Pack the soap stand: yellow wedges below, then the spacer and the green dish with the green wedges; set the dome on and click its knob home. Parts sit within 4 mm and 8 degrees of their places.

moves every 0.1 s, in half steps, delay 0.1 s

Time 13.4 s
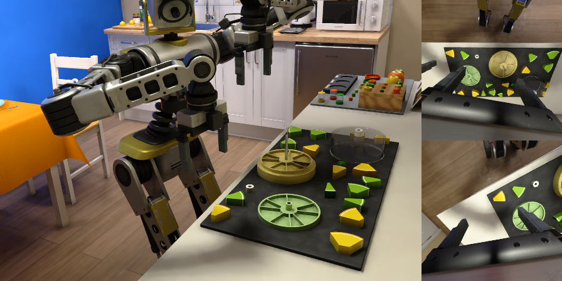C522 R494603464500600501566499575110e425566452 L526572523500600500565500576110e565529583

hold
hold
hold
L502502496497500500500
L504504489494498499500
L507504479490496497500
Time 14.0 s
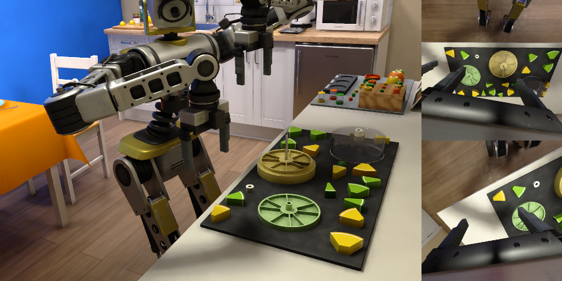C522 R494603464500600500566500576110e425566452 L527572522500600499565501576110e565530583

L512506470485496497500
L516508462482496496500e502496503
L518508455479494496500e501494504
L522506447472494494500e501498504
R500502500 L527504441468496492500e502502506
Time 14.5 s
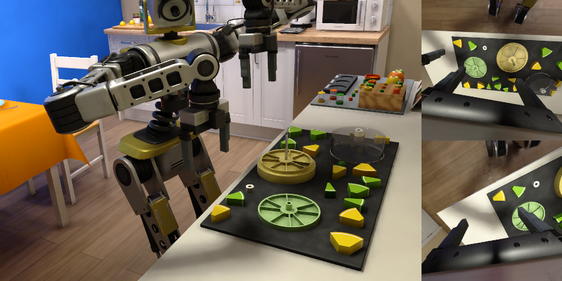C522 R494603464500600500566500576110e425566452 L530574512504598483562511578110e565529583

L531498435465496491500e502500506
L533494429463498491500e503500508
L536490426459502489500e503500508
L538484425456504486500e505500509
L535476425453508486500e505502509
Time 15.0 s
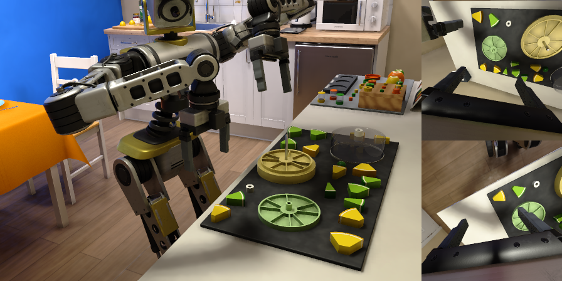C522 R494603464500600500566500576110e425566452 L539573494513586451563531571110e566529585

L530468428452512484500e506502511
L526464432452518481500e506502511
L515462438454524480500e506502511
L505460445456530479500e506502511
L494462456457534478500e507502512
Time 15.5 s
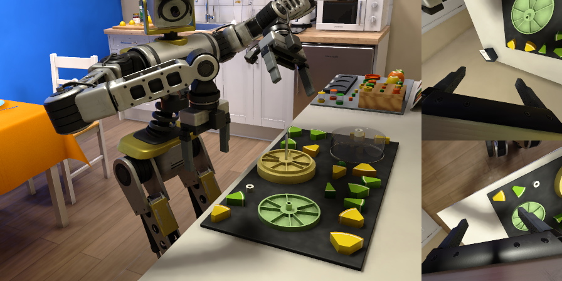C522 R494603464500600500566500576110e425566452 L546565476513556418579544543110e567530587

L484466469460540475500e507504512
L477474480464544473500e508506514
L484478492468544472500e509508518
L498484504474542472500e513510523
L521492514479534473500e515514526
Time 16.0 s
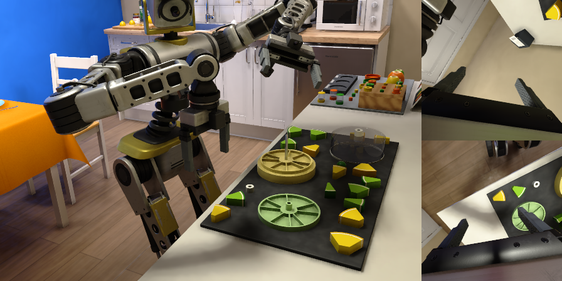C522 R494603464500600500566500576110e425566452 L542557470488525404595530496110e569531591

L544502521485528474500
L562514528492524473500
L573528535499520470500e516518533
L576544542507516469500e516522533
L581562546515512471500e515524532
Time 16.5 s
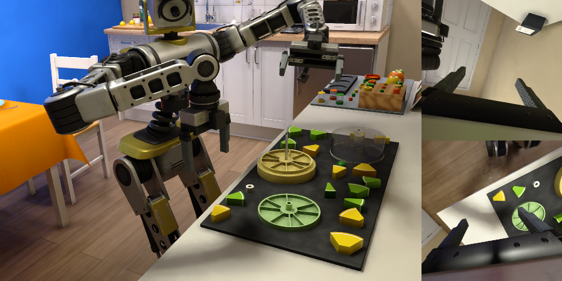C522 R494603464500600500566500576110e425566452 L556561477471524407596503471110e574537600

L585570551521510471500e514526527
L590578554525508470500e514530527
L594584559528504471500e513530523
L599588565532498473500e512530521
L604590571536494475500e509530521
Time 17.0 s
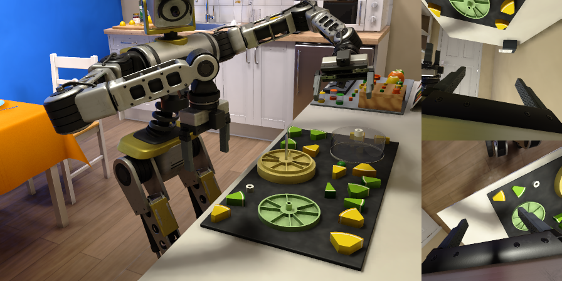C522 R494603464500600500566500576110e425566452 L580581492474550417592486463110e578545608

L608590581540492477500e506528521
L610590589541488478500e506528518
L611584601543486477500e506526518
L613574613546486477500e503524520
L614558627548486478500e502518519
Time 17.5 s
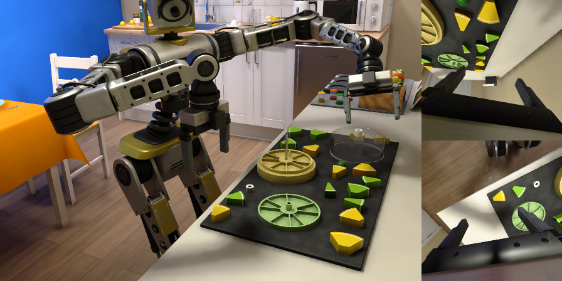C522 R494603464500600500566500576110e425566452 L610605517495581441592480465110e579553613

L603536630548492480500e500510513
L584510622543498487500e499506508
L563492608537502492500e501500502
L546482596532504495500e500496503
L534478583527506499500e498496501
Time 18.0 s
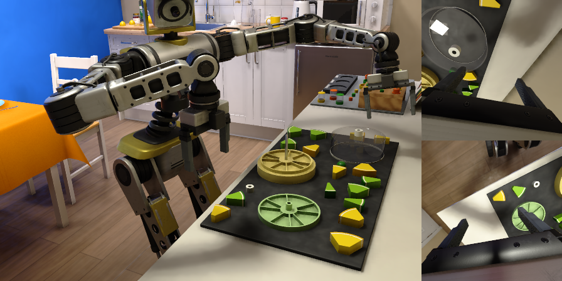C522 R494603464500600500566500576110e425566452 L633610549508597476591483461110e579554616

L524476573522506503500e500494497
L515478565519506505500e500494497
L509480557515504506500e500498503
L505484549513502507500
L505488542512502506500
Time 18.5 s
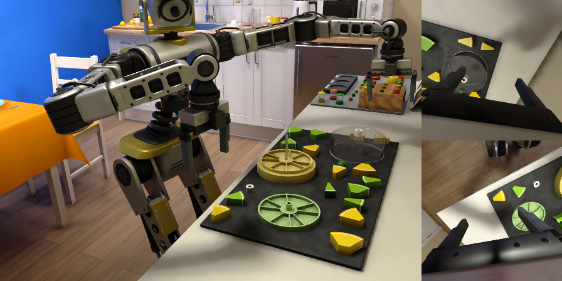C522 R494603464500600500566500576110e425566452 L638605568504600494589494455110e579553616

L502490529508502504500
L500494520505502504500
L500496513
L501498504
hold
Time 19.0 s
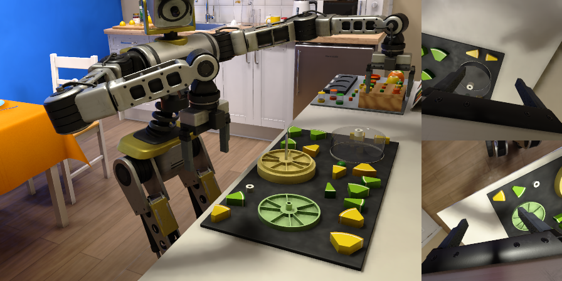C522 R494603464500600500566500576110e425566452 L638603574500600499589500454110e579553616

hold
hold
hold
L500522500501500502491
L500546500501500502460
R502500499 L500576500500500500460
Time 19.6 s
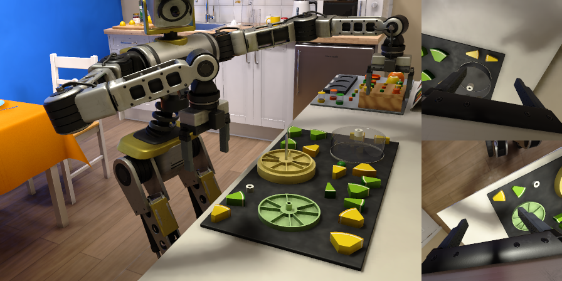C522 R494603464500600500566500576110e425566452 L638607574500600500589501454074e579555616

L498596501
L498604501
L500598500
L500572500
L500546500
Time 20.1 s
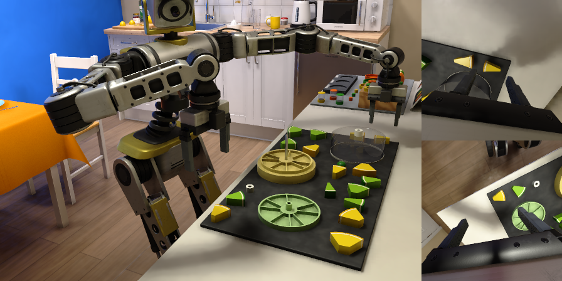C522 R494603464500600500566500576110e425566452 L638632574500600500589500454065e580565616

L500524500
L500512500
hold
hold
hold
L502512499
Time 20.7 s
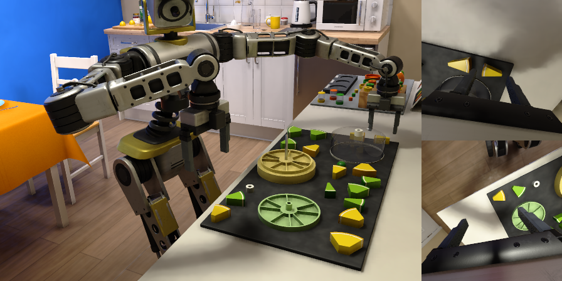C522 R494603464500600500566500576110e425566452 L638635574500600500589500454065e580567615

L503526498
L500532497
L500528500
L500520500
L500512500
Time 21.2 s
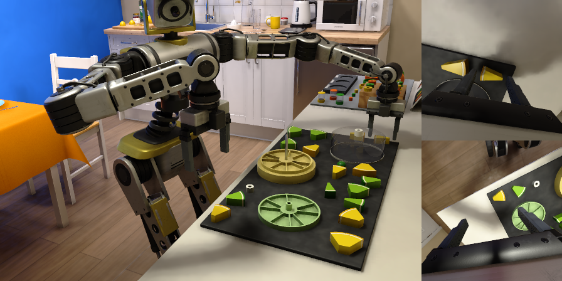C522 R494603464500600500566500576110e425566452 L638642574500600500589500454065e580570613

L500506500
L500502500502498499460
L500500500502498499460
L500500500500500500460
L500500500500500500490
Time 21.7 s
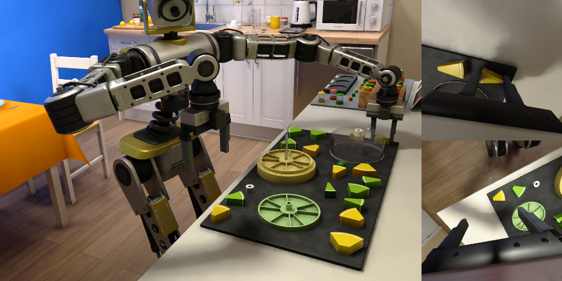C522 R494603464500600500566500576110e425566452 L638643574500600501589500454047e580570613

L500496500500500500490
L500476500500500500490
L499452498500504500500
L494420495500514500500
L488394491501530502500
